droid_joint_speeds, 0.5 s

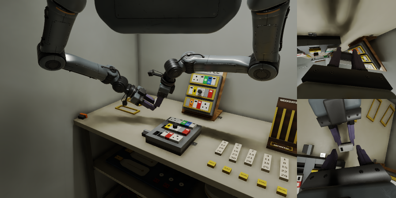R joints 28 24 -69 104 -38 -59 -154, 393 35 137, 38 32 -87, 93 -12 35, 60. L joints 25 40 -61 85 -38 9 -4, 411 64 98, 11 -82 -57, 93 -12 35, 35. Torso joints 595. Base. Camera -560 -12 500, 93 10 -35, 10 -99 -1

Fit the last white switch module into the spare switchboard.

[0.10, -0.03, -0.15, -0.11, 0.08, 0.07, 0.04, 0.79, 0.00, 0.00, 0.00, 0.01, 0.00, 0.00, 0.00, 0.73, -0.002, 0.000, 0.000, 0.000]
